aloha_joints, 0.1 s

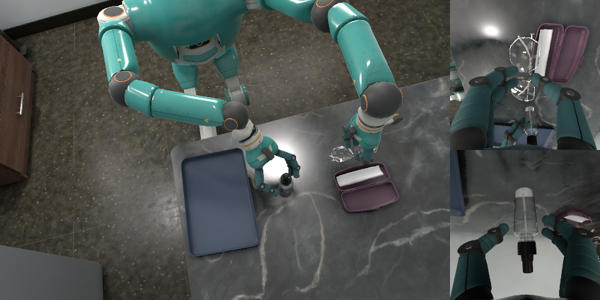R joints 137 28 -88 63 79 -51 -49, 722 146 77, 57 37 -73, -54 84 1, 55, tips 0 -36 145, 12 36 146, -12 36 146. L joints 141 59 -104 38 -67 96 9, 692 349 105, 0 1 -100, 100 2 0, 20, tips 0 18 145, 12 -19 146, -12 -18 146. Torso joints 237. Camera 980 51 893, -43 -4 -90, 21 97 -15
[2.464, 1.023, -1.810, 0.661, -1.171, 1.677, 0.150, 0.16, 0.000, 0.018, 0.145, 0.012, -0.019, 0.146, -0.012, -0.018, 0.146, 2.396, 0.494, -1.533, 1.104, 1.377, -0.897, -0.851, 0.43, 0.000, -0.036, 0.145, 0.012, 0.036, 0.146, -0.012, 0.036, 0.146, 0.237]

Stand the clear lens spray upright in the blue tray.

[2.464, 1.023, -1.811, 0.662, -1.171, 1.677, 0.150, 0.04, 0.000, 0.012, 0.142, 0.012, -0.013, 0.144, -0.012, -0.013, 0.144, 2.390, 0.492, -1.535, 1.105, 1.372, -0.893, -0.848, 0.36, 0.000, -0.032, 0.145, 0.012, 0.033, 0.146, -0.012, 0.033, 0.146, 0.237]
